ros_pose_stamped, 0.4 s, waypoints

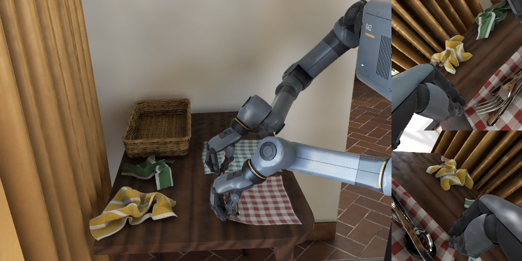R 568 -7 42, 9 2 -100, 97 20 9, 0, tips 16 39 124, 24 51 125, 6 51 125, -13 47 121. L 569 203 43, 9 -3 -100, -97 22 -9, 0, tips 15 -42 124, 24 -54 126, 6 -49 124, -13 -47 121. Base. Camera 646 1064 648, -1 -92 -40, -100 3 -4
right_pose: {position: {x: 0.5685, y: -0.0074, z: 0.0424}, orientation: {x: 0.631, y: 0.775, z: 0.035, w: 0.030}}
right_gripper: {position: 0.0000}
right_thumb: {thumb_x: 0.0161, thumb_y: 0.0386, thumb_z: 0.1236}
right_index: {index_x: 0.0238, index_y: 0.0514, index_z: 0.1252}
right_middle: {middle_x: 0.0056, middle_y: 0.0514, middle_z: 0.1247}
right_ring: {ring_x: -0.0126, ring_y: 0.0474, ring_z: 0.1207}
left_pose: {position: {x: 0.5689, y: 0.2032, z: 0.0435}, orientation: {x: -0.622, y: 0.782, z: -0.037, w: 0.026}}
left_gripper: {position: 0.0000}
left_thumb: {thumb_x: 0.0152, thumb_y: -0.0420, thumb_z: 0.1242}
left_index: {index_x: 0.0241, index_y: -0.0538, index_z: 0.1259}
left_middle: {middle_x: 0.0056, middle_y: -0.0494, middle_z: 0.1242}
left_ring: {ring_x: -0.0126, ring_y: -0.0474, ring_z: 0.1212}
base: {forward: 0.0000, left: 0.0000, turn_left: 0.000}

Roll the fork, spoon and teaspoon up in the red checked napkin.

right_pose: {position: {x: 0.5530, y: -0.0081, z: 0.0467}, orientation: {x: 0.635, y: 0.767, z: 0.071, w: 0.059}}
right_gripper: {position: 0.0001}
right_thumb: {thumb_x: 0.0195, thumb_y: 0.0592, thumb_z: 0.1158}
right_index: {index_x: 0.0229, index_y: 0.0384, index_z: 0.1199}
right_middle: {middle_x: 0.0056, middle_y: 0.0458, middle_z: 0.1217}
right_ring: {ring_x: -0.0121, ring_y: 0.0476, ring_z: 0.1204}
left_pose: {position: {x: 0.5530, y: 0.2034, z: 0.0475}, orientation: {x: -0.627, y: 0.774, z: -0.074, w: 0.055}}
left_thumb: {thumb_x: 0.0190, thumb_y: -0.0648, thumb_z: 0.1145}
left_index: {index_x: 0.0231, index_y: -0.0389, index_z: 0.1200}
left_middle: {middle_x: 0.0056, middle_y: -0.0449, middle_z: 0.1220}
left_ring: {ring_x: -0.0131, ring_y: -0.0473, ring_z: 0.1212}
